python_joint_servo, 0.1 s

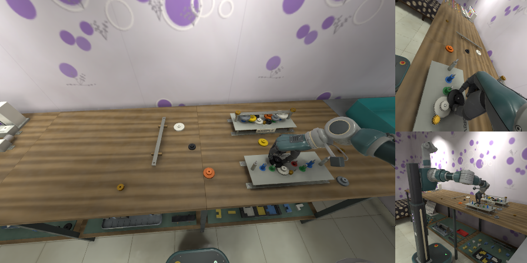R joints 65 89 -82 102 122 -54 -68, 419 -354 76, 0 2 -100, 43 90 2, 19, tips 15 23 125, 15 71 126, 7 43 74, -10 40 66, -22 39 60. Torso joints 673. Base. Camera 130 -11 592, 67 -5 -74, -7 -100 0
arm.servo_j([1.132, 1.557, -1.431, 1.780, 2.137, -0.936, -1.190])
arm.gripper.move(0.019)
arm.move_thumb(0.015, 0.023, 0.125)
arm.move_index(0.015, 0.071, 0.126)
arm.move_middle(0.007, 0.043, 0.074)
arm.move_ring(-0.010, 0.040, 0.066)
arm.move_little(-0.022, 0.039, 0.060)
torso.move(0.673)
base.move(0.000, 0.000, 0.000)

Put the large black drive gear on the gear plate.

arm.servo_j([1.147, 1.560, -1.409, 1.782, 2.131, -0.962, -1.160])
arm.gripper.move(0.018)
arm.move_thumb(0.015, 0.024, 0.125)
arm.move_index(0.015, 0.071, 0.125)
arm.move_little(-0.021, 0.039, 0.059)
